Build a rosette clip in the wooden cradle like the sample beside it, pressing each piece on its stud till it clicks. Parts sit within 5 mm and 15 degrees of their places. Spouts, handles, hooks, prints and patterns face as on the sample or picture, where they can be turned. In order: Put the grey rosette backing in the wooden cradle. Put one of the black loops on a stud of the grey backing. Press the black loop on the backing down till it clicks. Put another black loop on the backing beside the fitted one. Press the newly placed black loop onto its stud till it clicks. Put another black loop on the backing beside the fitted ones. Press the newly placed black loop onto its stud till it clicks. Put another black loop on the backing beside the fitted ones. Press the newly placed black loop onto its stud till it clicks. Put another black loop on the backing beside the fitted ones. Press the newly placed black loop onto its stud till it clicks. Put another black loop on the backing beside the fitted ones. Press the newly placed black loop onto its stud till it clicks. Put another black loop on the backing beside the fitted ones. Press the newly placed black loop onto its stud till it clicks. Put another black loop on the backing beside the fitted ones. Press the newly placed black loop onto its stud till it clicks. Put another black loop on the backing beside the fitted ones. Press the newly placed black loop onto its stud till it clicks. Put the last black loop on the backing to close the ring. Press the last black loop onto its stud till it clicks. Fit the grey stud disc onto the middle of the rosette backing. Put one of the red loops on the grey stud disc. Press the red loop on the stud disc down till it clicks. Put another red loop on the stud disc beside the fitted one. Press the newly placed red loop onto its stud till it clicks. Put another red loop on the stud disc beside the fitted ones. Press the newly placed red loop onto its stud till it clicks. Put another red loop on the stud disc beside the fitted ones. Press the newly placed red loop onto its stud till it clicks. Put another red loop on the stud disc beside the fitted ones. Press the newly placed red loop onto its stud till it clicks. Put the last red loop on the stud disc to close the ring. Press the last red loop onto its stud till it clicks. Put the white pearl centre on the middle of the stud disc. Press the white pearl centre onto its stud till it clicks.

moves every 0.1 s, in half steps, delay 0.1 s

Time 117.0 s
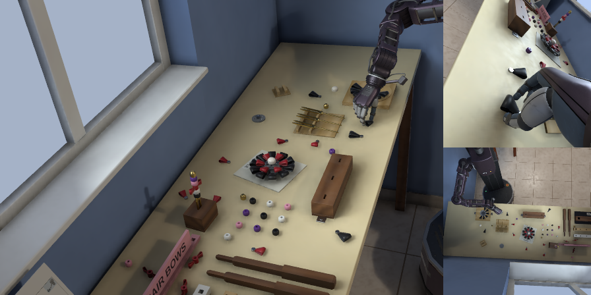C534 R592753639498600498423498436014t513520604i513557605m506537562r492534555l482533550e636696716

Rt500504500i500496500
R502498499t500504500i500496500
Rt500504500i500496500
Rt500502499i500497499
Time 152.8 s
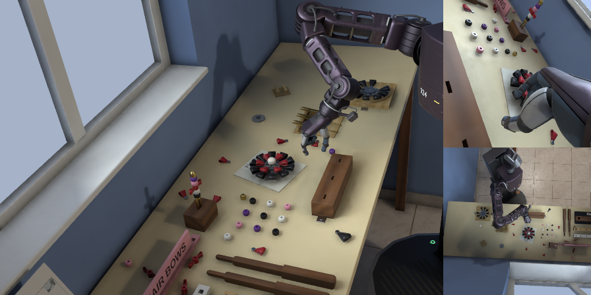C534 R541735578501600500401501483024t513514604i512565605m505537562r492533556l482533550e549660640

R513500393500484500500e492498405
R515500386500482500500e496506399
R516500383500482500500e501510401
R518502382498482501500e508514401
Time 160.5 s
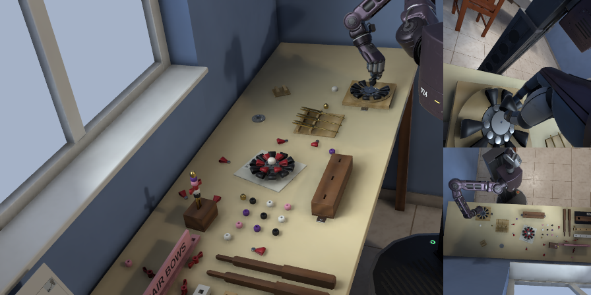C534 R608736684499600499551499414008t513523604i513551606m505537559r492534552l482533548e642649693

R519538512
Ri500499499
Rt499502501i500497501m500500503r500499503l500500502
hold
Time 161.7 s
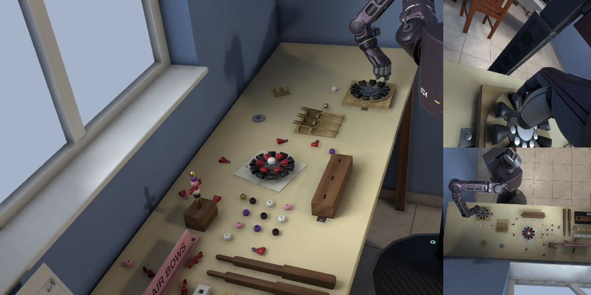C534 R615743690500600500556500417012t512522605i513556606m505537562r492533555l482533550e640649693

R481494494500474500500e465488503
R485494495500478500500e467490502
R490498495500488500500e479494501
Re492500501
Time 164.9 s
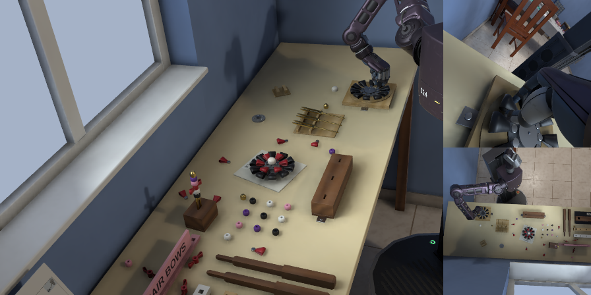C534 R614748690502600499580498440007t512525605i513552605m505537561r492534554l482533549e630651696

hold
hold
R499486496
R499474496500502500500
R499474498500510500500
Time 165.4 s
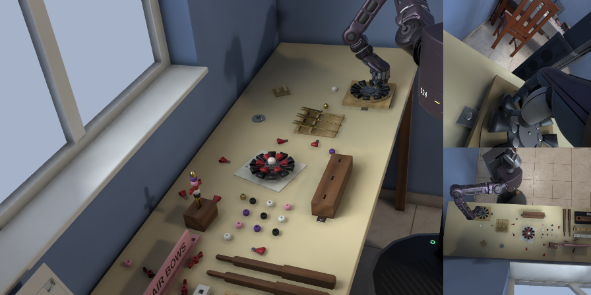C534 R614747690502600499580498440007t513525604i513552605m505537560r492534553l482533548e630651696

R499484498500520500500
R497494497501528502500
R498498494503532501500
R498500494503532501500
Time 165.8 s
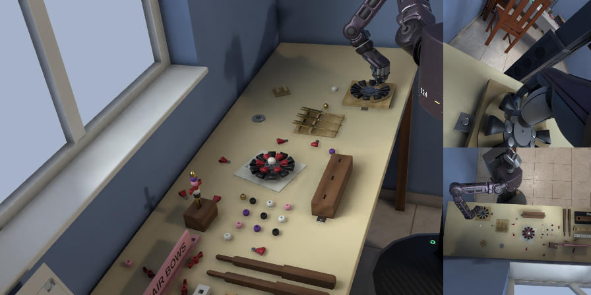C534 R614744690501600499575498433007t513525604i513552605m505537560r492534553l482533548e633648694

R499502496503532501500
R499502496501528502500
R499502496500520500500
R499502496500512500500
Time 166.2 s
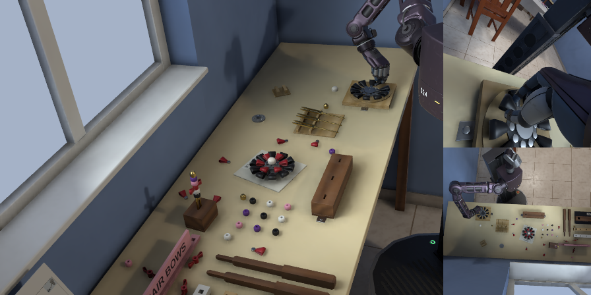C534 R613744690500600500559500419007t513525604i513552605m505537560r492534553l482533548e636649694

hold
hold
hold
R500506500499500496500
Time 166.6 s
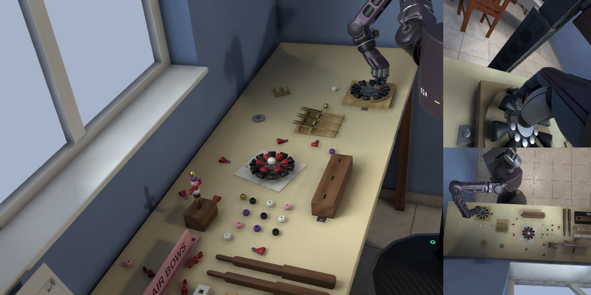C534 R613744690500600500553500415007t513525604i513552605m505537560r492534553l482533548e636649694

R500514500497500493500
R500516500
R499514498
R499508498
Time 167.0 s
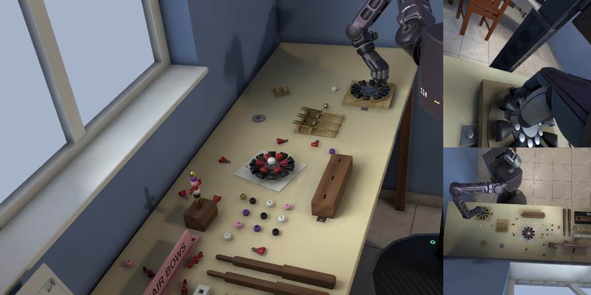C534 R614747690503600498552497415007t513525604i513552605m505537560r492534553l482533548e634651695

hold
R499502498
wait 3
Rt500502500i500498500
Rt499500500i500500501
Rt500498500i500502500
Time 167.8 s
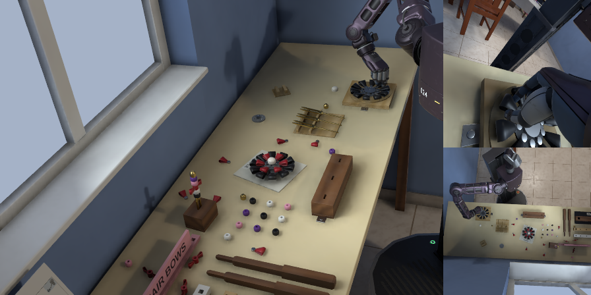C534 R614748690503600498552497415007t513525605i513552606m505537560r492534553l482533548e634652695

Rt500496500i500504500
Rt501493500i500508499m500500501r500500501l500500501
Rt500493500m500500502
Rt500493500i499505500r500500502
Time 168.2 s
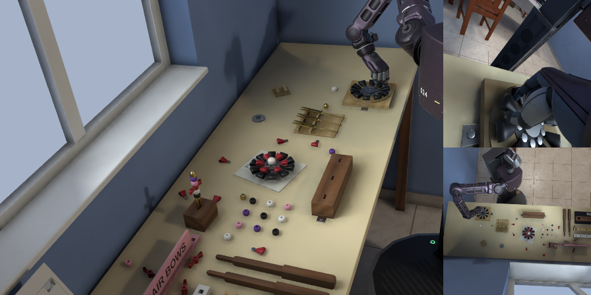C534 R614748690503600498552497415011t513523604i514556605m505537560r492533553l482533548e634652696

Rt500492500i499506500l500500501
Rt500491501m500500501l500500501
Rt500490501i499507501
R502498499t500489501i498508501
R508498505t500489501i498509501
R516498509t500488501i498510501
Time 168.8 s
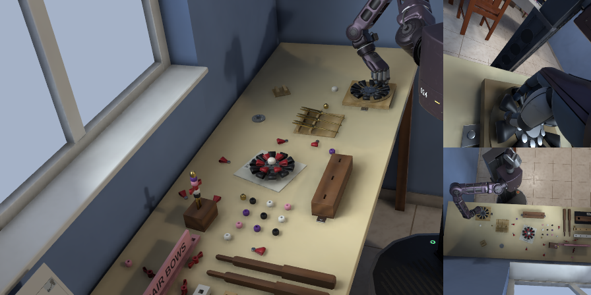C534 R614748690503600498553497415012t513522604i513556605m505537562r492534555l482533549e634651695

R521496511t500488501
R516490509t500489501i499509501
R503478501
R481472494505500502500t500499500i501500500
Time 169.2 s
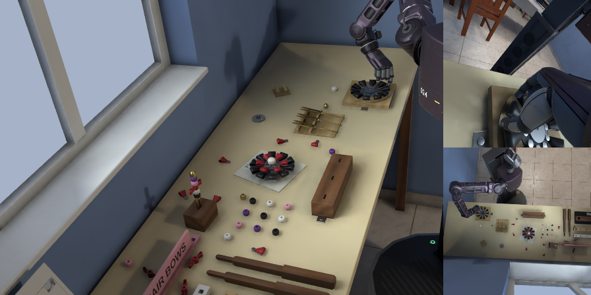C534 R618746692503600498552497415028t513511605i511566606m505537562r492534555l482533550e636651695

R458474490514500510500t500507500i501495500
R448488492523500517500t500509500i501494500
R450498493527500520500
R464504494521500516500
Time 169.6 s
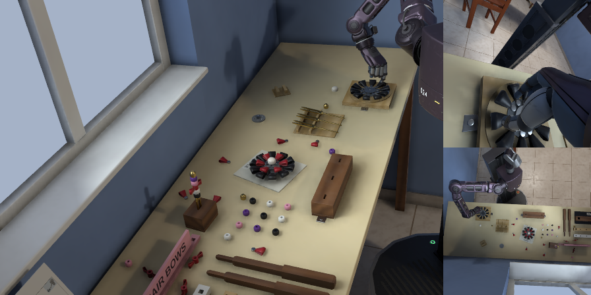C534 R610743692496600509552510415021t512516605i513562606m505537562r492534555l482533550e637647693

R481504494512500508500
hold
R499500498
hold
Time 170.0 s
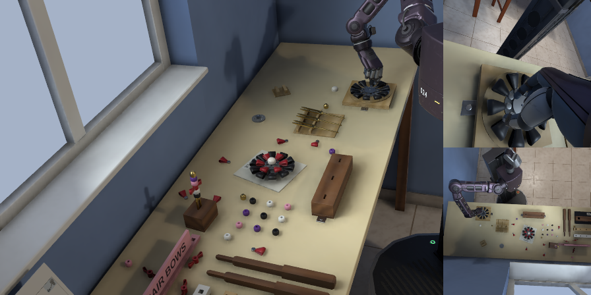C534 R606743692491598516552519416018t512518605i513561606m505537562r492534555l482533550e637646692

R499500498
R499508498
R499518496
R499526496
R500530496
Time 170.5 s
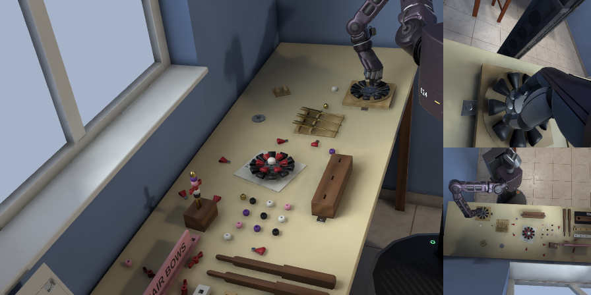C534 R606745692490598516552519416018t512518605i513561606m505537562r492534555l482533550e636646693

R499528498e482514509
R498534501e480516510
R496530506i499506502
Ri499509503
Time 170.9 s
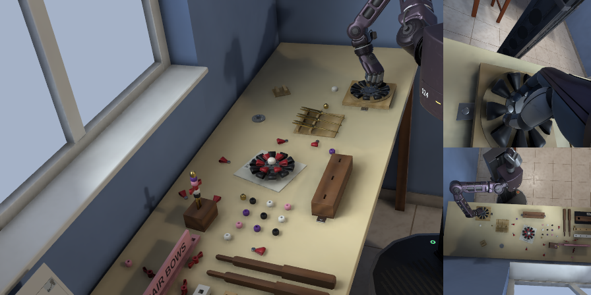C534 R607747690491598515552518416014t512518605i513553603m505537562r492534555l482533550e634648694

Ri499513504
Ri499515505
Ri499516505
R492510514i499518505
R492484514i498520504
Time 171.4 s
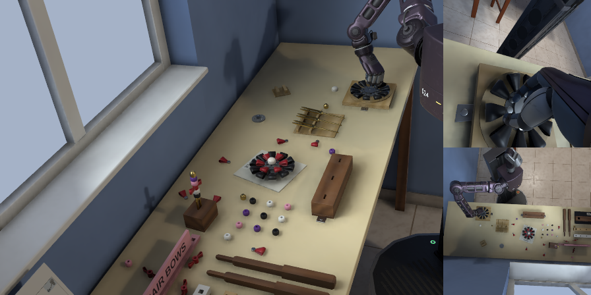C534 R607747689492598515552517416013t512519605i514552603m505537562r492534555l482533550e634648694

R494470513497500499500i499520503
R497472503487500494500i499515500
R497478499481500490500i500496499
R497486497478500487500i500489499
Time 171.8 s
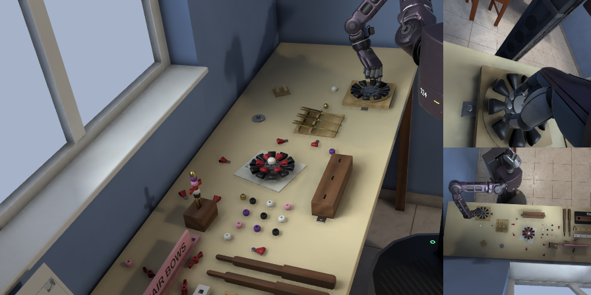C534 R606743692494599510552512415024t512519605i512573607m505537562r492534555l482533550e636646693

R496492500481500488500i500489499
R496496500
hold
hold
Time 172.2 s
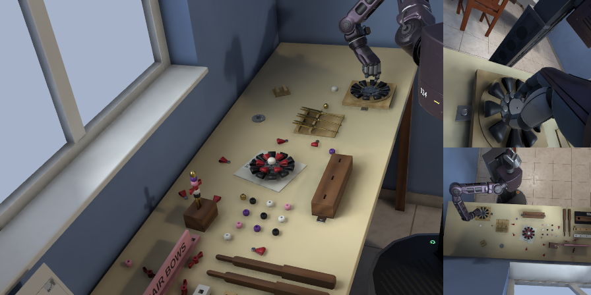C534 R606741692500600500552500415018t512518605i512561606m505537562r492534555l482533550e633650695

Ri500499500
hold
R499500498t500497500i500503500
Rt500488501i500513501
Rt500478501i500523500
Rt500475499i500524498
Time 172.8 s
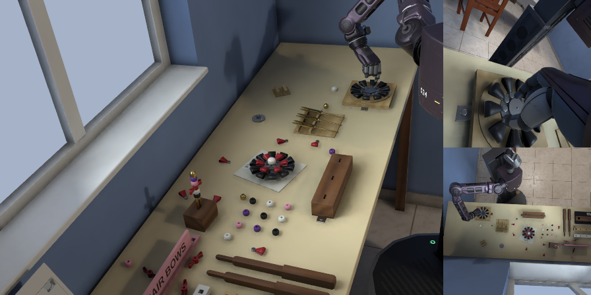C534 R606741692500600500552500415023t512515605i512565606m505537562r492534555l482533550e633649695

Rt500481497i501516497
hold
hold
Rt500499500
